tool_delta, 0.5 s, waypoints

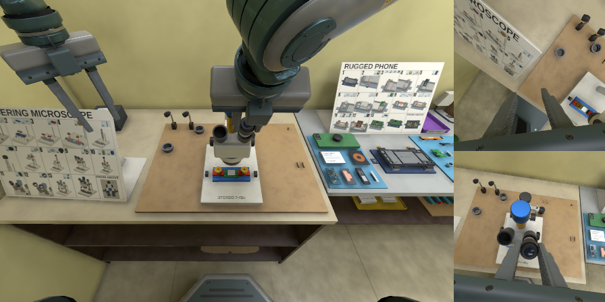R 44 251 301, 1 87 50, 100 0 -1, 34. L -296 261 334, 0 100 0, 71 0 70, 50. Base. Head 0 48. Camera 561, 0 74 67, 100 0 0

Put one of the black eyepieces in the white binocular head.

R500501514500500500491 L500500500 B500500500 E499500
